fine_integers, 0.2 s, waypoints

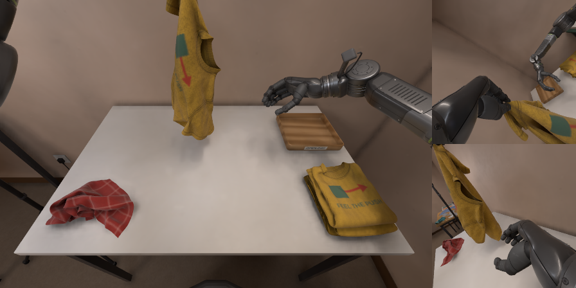R 578 -170 1032, -34 74 -58, 88 47 8, 43, tips 15 18 124, 21 75 126, 4 75 126, -13 76 122, -27 78 109. L 618 66 1322, 38 -36 -85, -5 91 -41, 0, tips 17 -40 124, 22 -53 126, 4 -46 125, -12 -47 121, -28 -49 110. Base. Head 0 42. Camera 113 -1 1348, 69 0 -72, 0 -100 0
57766,-17014,103176,-11330,-19712,-6770,4253,1487,1777,12389,2111,7547,12563,434,7512,12558,-1257,7570,12152,-2720,7800,10921,61790,6577,132218,-1849,27009,-5717,0,1670,-4027,12449,2153,-5309,12648,365,-4612,12505,-1243,-4711,12148,-2806,-4856,10951,0,0,0,1,7320

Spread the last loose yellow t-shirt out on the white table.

57932,-16849,103167,-11328,-19638,-6762,4293,1536,1717,12462,2108,7563,12565,437,7528,12563,-1259,7641,12153,-2719,7739,10910,61696,6537,132235,-1609,26987,-5651,42,2148,-8024,10017,1779,-2567,11278,480,-3591,11807,-1243,-4705,12149,-2791,-4905,10941,5,10,2,-28,7312
